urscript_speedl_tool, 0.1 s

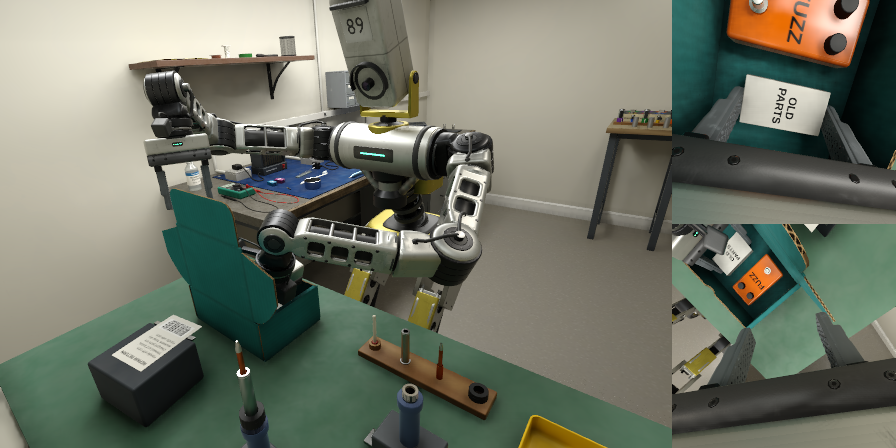R -303 222 688, 8 97 -22, -92 -1 -40, 65. L -161 445 602, -24 95 20, 63 0 77, 79. Base. Camera 467, -3 39 92, 100 6 0

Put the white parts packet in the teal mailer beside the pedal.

speedl(in_tool([-0.012, 0.125, 0.056, 0.27, -0.05, -1.10]), a=5) # right
rq_move(105) # right
speedl(in_tool([-0.001, 0.000, 0.006, 0.00, 0.00, 0.00]), a=5) # left
rq_move(76) # left
set_base([0.000, 0.000, 0.00])
